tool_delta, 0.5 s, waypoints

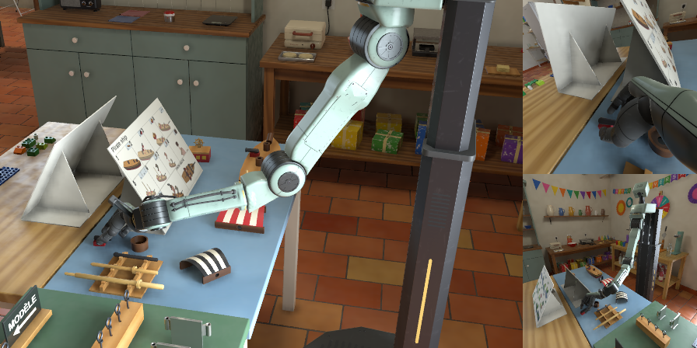R -431 930 1443, -72 69 2, 4 0 100, 19, tips 19 29 148, 20 83 150, 8 53 90, -13 48 79. Base. Camera 963, 1 45 89, 100 -1 0

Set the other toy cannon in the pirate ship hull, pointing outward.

R499500512500500500501t500500500i499500500m499500499r500500500
